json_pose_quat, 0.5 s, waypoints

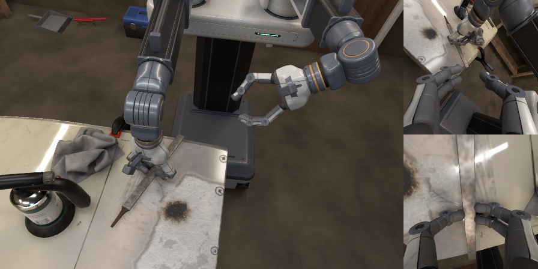R 663 -176 57, 0 -1 -100, -40 -92 1, 14, tips 0 -18 130, 12 13 131, -12 13 131. L 568 23 237, 6 -81 -59, -69 -46 56, 32, tips 0 25 146, 12 -24 147, -12 -24 147. Camera 1012 -59 711, -60 0 -80, -9 99 6
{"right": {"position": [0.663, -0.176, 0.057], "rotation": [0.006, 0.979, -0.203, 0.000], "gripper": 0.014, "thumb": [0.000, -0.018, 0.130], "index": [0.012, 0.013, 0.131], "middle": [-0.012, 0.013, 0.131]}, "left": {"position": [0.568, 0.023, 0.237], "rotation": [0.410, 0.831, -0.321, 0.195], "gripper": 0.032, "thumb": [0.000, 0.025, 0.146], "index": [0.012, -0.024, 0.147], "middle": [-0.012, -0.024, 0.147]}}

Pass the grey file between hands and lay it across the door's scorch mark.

{"right": {"position": [0.663, -0.176, 0.070], "gripper": 0.000, "thumb": [0.000, -0.009, 0.125], "index": [0.012, 0.006, 0.127], "middle": [-0.012, 0.005, 0.127]}, "left": {"position": [0.567, 0.017, 0.234], "rotation": [0.416, 0.836, -0.312, 0.175], "gripper": 0.033, "thumb": [0.000, 0.026, 0.145]}}
